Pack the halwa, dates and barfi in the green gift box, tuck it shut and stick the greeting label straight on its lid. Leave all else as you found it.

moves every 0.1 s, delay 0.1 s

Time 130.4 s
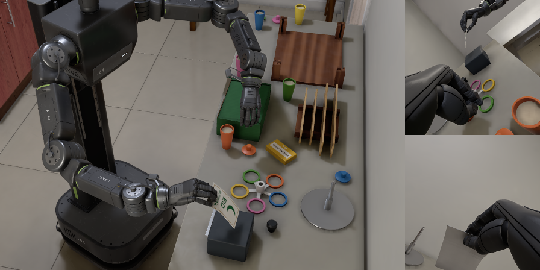C542 R511765483586550513551415487000t512536604i517544605m503546605r490545601l477541591e403769522 L538778569493597475507526596000t508464600i518461604m503457606r489458602l477456592e523737673

R509499553 L512499552500490500500
R511498562t501510496i500492497m501496499 L514499562500489500500
R512498568t501512495i500491496m501496498 L515500568500487500500
R512499570t501513495i499490496 L516500570500487500500e483492560
R513499572t501513494m500495497 L516499570500487500500
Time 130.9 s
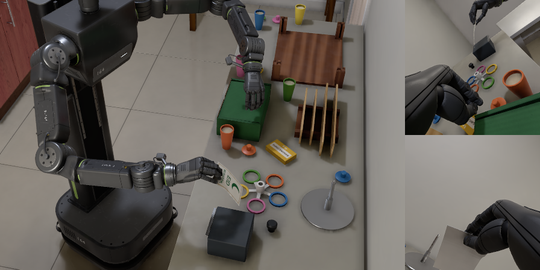C542 R515764504586550512552415486000t513536604i518544605m504546605r490545601l477541591e396772523 L543778591497596474492526596000t508464600i518461604m503457606r489458602l477456592e521736693

R513499572 L516499570500487501500
R512499571m500495498 L516499570500487501500
R511500570 L516499570501487501500
R510501570 L514499564501488500500
R511501570e528486499 L512500556501489500500
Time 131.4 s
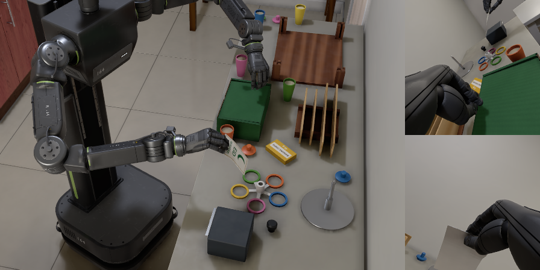C542 R521764533586549513551415486000t512536603i517544605m503545605r490545601l477541591e397763518 L550778619502596473475526593000t508464600i518461604m503457606r489458602l477456592e511733716

R511501570e533492504 L509500543500492500500
R512500569e537497509 L506500530500494500500
R512500570e540502514 L503499518
R512500570e541506518
R512500570t501510496m500496498e543508523
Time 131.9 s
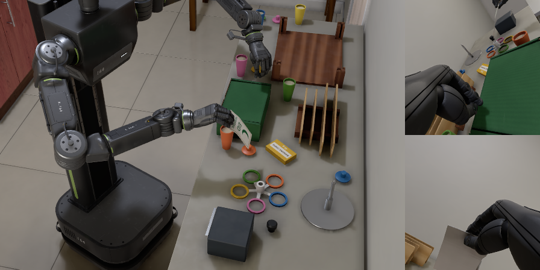C542 R526764561586550513551415486000t512536603i517544605m503545605r490545601l477541591e410760520 L553778634504596474466526590000t508464600i518461604m503457606r489458602l477456592e502732726

R512499570t501512496e544510527
R511499570t501508498i500492497e544511532
R511499570t501508497e543511536
R511499570t501510496i500491496e543510540
R511500569t501508497i500492497e541510543
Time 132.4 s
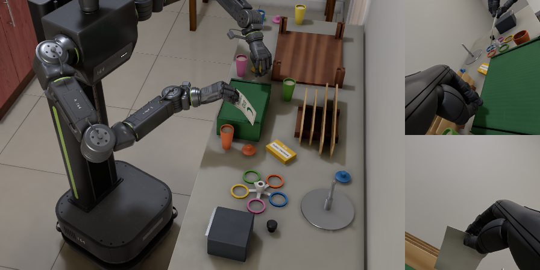C542 R531765589586550513551415487000t512536604i517544606m503545605r490545601l477541591e427764531 L554778634504596474466526590000t508464600i518461604m503457606r489458602l477456592e502732727

R511502564e536510544
R509506557e530510542
R506511545
R503517532
R500520519
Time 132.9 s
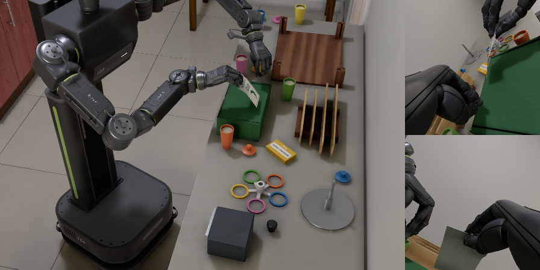C542 R535767612586550513551415487000t513536604i518544606m503545605r490545601l477541591e440768547 L554778634504596474466526590000t508464600i518461604m503457606r489458602l477456592e502732726

R498520510
R497516504
R497511501
R497506500
hold
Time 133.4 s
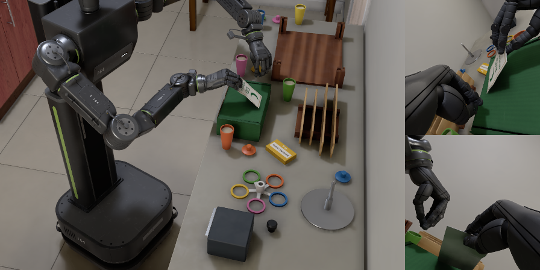C542 R535774616586550513551415486000t513536604i518544606m503545605r490545601l477541591e440773552 L554778634504596474466526590000t508464600i518461604m503457606r489458602l477456592e502732726

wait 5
R498499499 L498499499
hold
hold
hold
R498499499502500499500 L498499499
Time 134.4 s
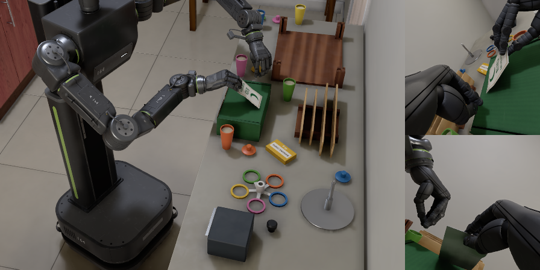C542 R535774616586550513551415487000t513536604i518544606m503545605r490545601l477541591e440773552 L553778634504596474466526590000t508464600i518461604m503457606r489458602l477456592e502732726

R498500498505501498500 L499500498
R496503497507501498500e496506502 L499501494
R495507498508501498500e494508503 L499502488
R493511499507501498500e493509504 L498504480
R492515500 L498506473
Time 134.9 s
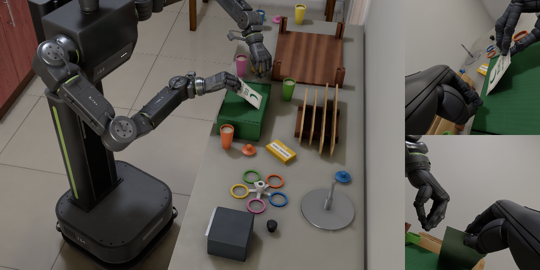C542 R534776615587547516550416480000t513536604i518544606m503545605r490545601l477541591e438775553 L554779632504596474466526590000t508464600i518461604m503457606r489458602l477456592e503732725

R492518501 L498509468
R492518501 L498511465
R492518501 L498513464
R493516501 L497515466
R494512501 L497516472
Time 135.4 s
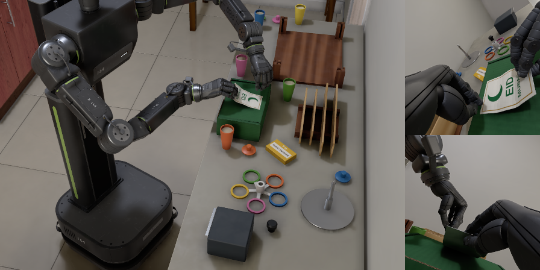C542 R532783616587546516549416477000t513536604i518544606m503545605r490545601l477541591e435779554 L553783619504596474466526590000t508464600i518461604m503457606r489458602l477456592e510734717

R496508501 L497516479
L498514487
L499510493
R498500500
L498503499
